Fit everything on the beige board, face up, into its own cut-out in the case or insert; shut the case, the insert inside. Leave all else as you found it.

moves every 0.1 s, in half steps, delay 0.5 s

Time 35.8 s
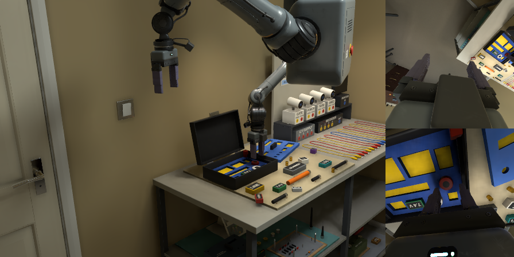C516 R574675716500600500578500563046e626556738 L475562585500600500545500589094e508475520

R599508516500514500500
R597514515500514500500
R596522514500514500500
R590528514500514500500
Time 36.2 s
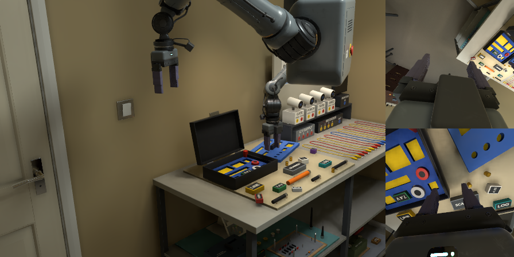C516 R594668719500600500584500554056e644545740 L475562585500600500545500589094e508475520

R570536511500512500500
R548542507500510500500
R523536503
R507524501
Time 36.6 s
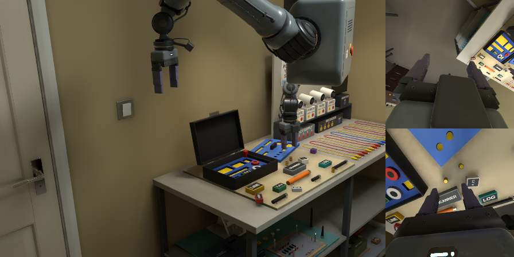C516 R616670722500600500590500544056e656537738 L475562585500600500545500589094e508475520

R500512500
hold
hold
R494520501
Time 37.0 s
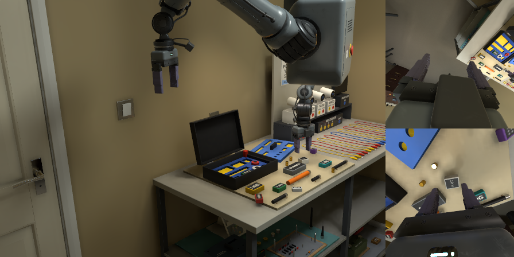C516 R632678725500600500594500535056e658538737 L475562585500600500545500589094e508475520

R492538501e473532502
R494540498e474532500
R498530503502500501500
R503516500
